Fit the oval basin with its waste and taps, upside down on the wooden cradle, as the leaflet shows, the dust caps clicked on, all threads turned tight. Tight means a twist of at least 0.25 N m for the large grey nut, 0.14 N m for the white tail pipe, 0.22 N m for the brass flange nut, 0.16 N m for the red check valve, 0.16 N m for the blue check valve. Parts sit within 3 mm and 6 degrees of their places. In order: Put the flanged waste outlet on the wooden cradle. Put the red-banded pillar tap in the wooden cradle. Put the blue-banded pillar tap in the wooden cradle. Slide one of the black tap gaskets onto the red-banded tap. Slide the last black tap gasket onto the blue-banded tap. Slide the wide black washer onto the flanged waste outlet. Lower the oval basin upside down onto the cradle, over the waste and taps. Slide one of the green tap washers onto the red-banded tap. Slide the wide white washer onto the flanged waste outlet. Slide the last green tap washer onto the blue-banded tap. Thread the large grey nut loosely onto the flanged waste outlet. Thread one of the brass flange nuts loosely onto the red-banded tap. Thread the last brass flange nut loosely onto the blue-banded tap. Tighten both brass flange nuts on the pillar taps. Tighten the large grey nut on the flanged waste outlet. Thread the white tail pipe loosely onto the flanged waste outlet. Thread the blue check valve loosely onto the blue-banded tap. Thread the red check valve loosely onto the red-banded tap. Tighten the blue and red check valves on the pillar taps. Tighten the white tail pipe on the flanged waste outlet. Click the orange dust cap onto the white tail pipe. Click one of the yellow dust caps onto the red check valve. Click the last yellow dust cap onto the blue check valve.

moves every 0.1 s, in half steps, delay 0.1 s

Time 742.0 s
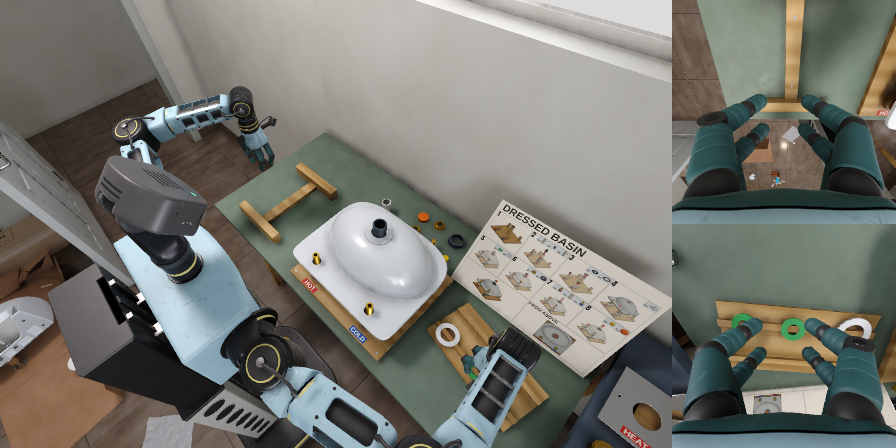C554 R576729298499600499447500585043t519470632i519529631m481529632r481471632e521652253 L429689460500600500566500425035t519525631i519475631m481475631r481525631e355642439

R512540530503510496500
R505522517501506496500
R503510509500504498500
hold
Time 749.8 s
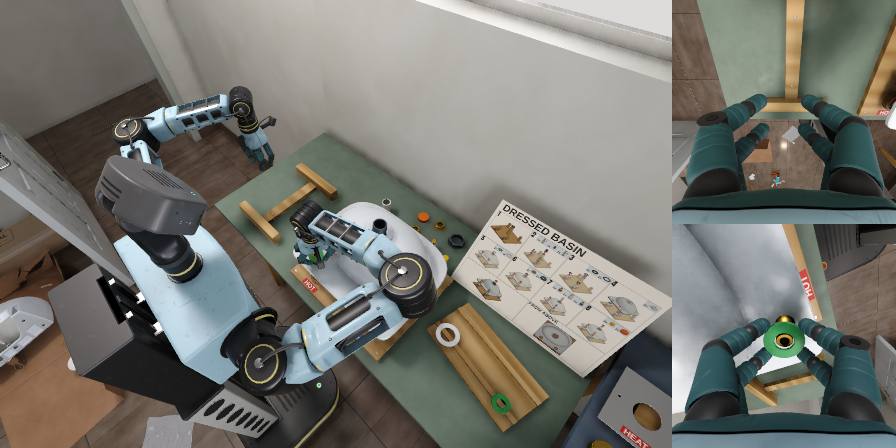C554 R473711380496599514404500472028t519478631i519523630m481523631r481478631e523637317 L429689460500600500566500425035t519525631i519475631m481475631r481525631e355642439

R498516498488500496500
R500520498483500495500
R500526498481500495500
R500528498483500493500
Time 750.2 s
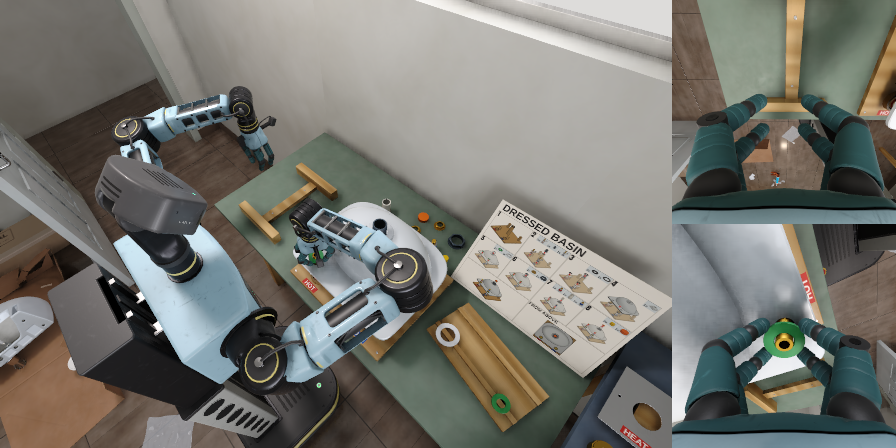C554 R473714380498600507404500472028t519478631i519523630m481523631r481478631e521638322 L429689460500600500566500425035t519525631i519475631m481475631r481525631e355642439

R498522498
hold
hold
hold
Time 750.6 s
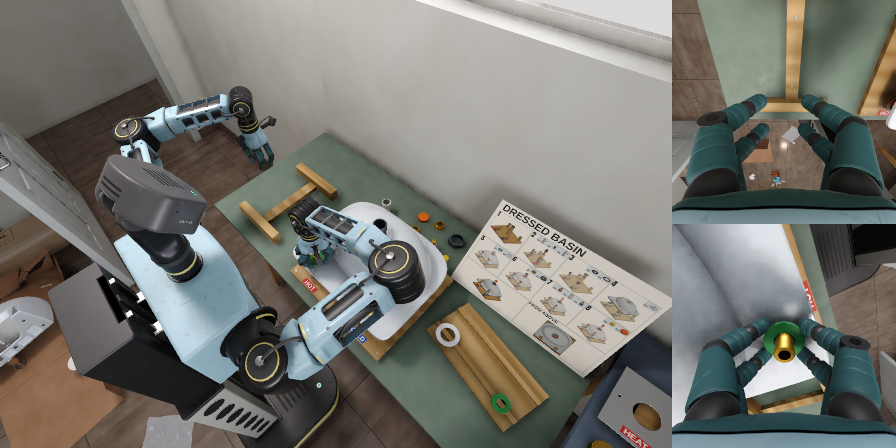C554 R473717380500600500404500472028t519478631i519523630m481523631r481478631e520640324 L429689460500600500566500425035t519525631i519475631m481475631r481525631e355642439

hold
Ri500496500m500497500r500503500
Rt500501500i500499500m500499500r500501500
Rt500499500i500501500m500501500r500499500
Rt500497500i500503500m500503500r500497500
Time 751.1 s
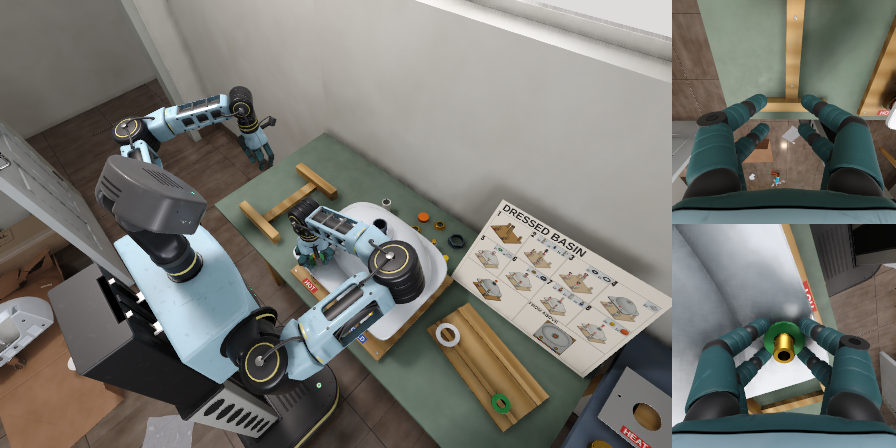C554 R473717380500600500404500472029t519478631i519523631m481523631r481478631e520640324 L429689460500600500566500425035t519525631i519475631m481475631r481525631e355642439

Rt500495500i500505500m500505500r500495500
Rt500493500i500506500m500506500r500494500
Rt500495500i500504500m500504500
hold
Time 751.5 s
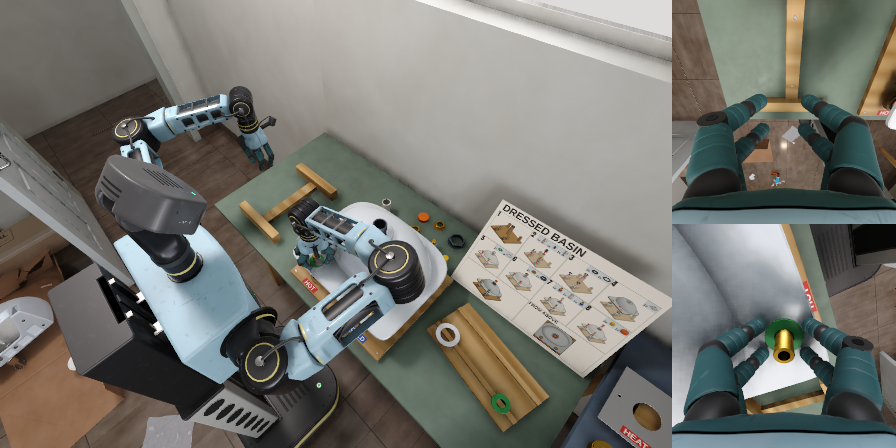C554 R473717380500600500404501472040t519472631i519528631m481528631r481473631e520640324 L429689460500600500566500425035t519525631i519475631m481475631r481525631e355642439

R500496498t500495500i500505500m500506500r500494500
R500476498t500488500i500512500m500512500r500488500
R502450498
R507416493500498500500
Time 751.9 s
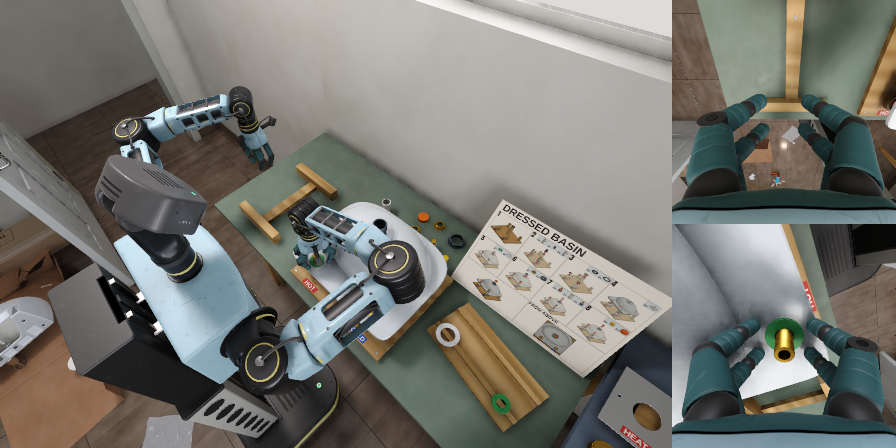C554 R473715380500600501404501472056t519463631i519536631m481536631r481465631e520638324 L429689460500600500566500425035t519525631i519475631m481475631r481525631e355642439

R518390487498492500500
R543380472498476500500
R571384456500460500500
R602406439500444502500
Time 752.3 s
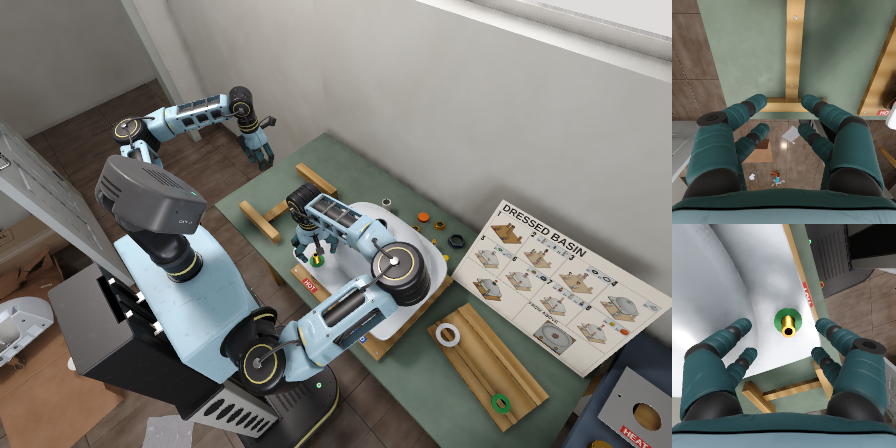C554 R477698378501600500406501465066t519459631i519541631m481541631r481460631e523631315 L429689460500600500566500425035t519525631i519475631m481475631r481525631e355642439

R622430428498432500500
R636454420498426500500e530510373
R640470416498422500500
R642484417498420500500
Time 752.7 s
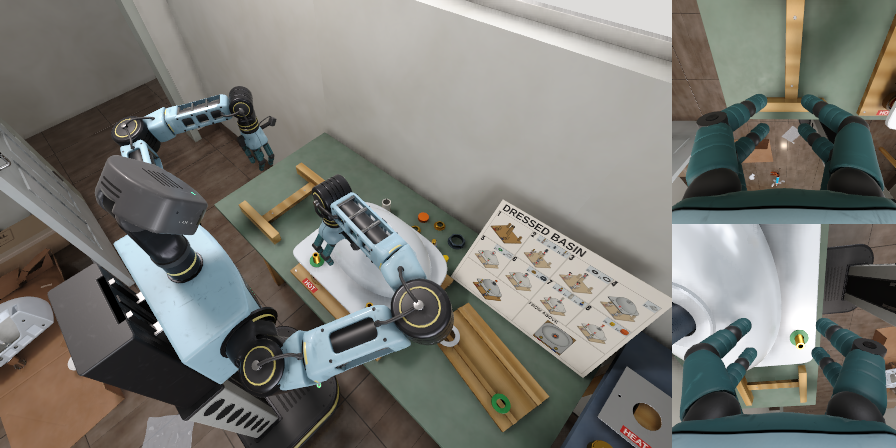C554 R497686367499600501426500433066t519459631i519541631m481541631r481460631e528632293 L429689460500600500566500425035t519525631i519475631m481475631r481525631e355642439

R645494415498420498500
R645508415498420498500
R645518415498422498500
R643530415498422498500
